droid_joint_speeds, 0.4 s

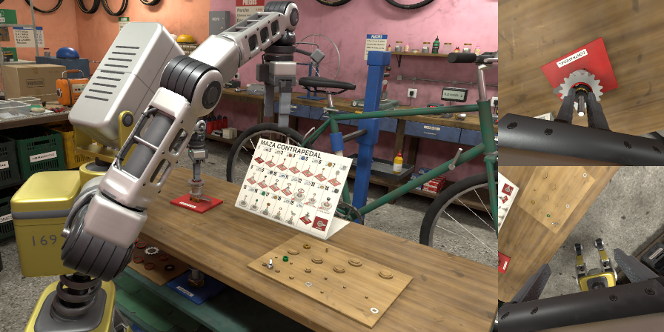R joints 150 -12 -132 39 -16 111 -138, 403 26 497, 0 0 -100, 0 -100 0, 110. L joints 52 90 -53 52 -89 88 149, 287 713 121, 0 0 -100, -12 99 0, 21. Torso joints 407. Base. Camera 153 -822 661, 21 93 -31, 98 -21 3

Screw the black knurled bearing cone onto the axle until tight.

[0.00, 0.00, 0.00, -0.01, 0.00, 0.00, 0.00, 0.00, -0.04, -0.02, 0.05, -0.02, -0.02, 0.01, -1.84, 1.00, 0.000, 0.000, 0.000, 0.000]
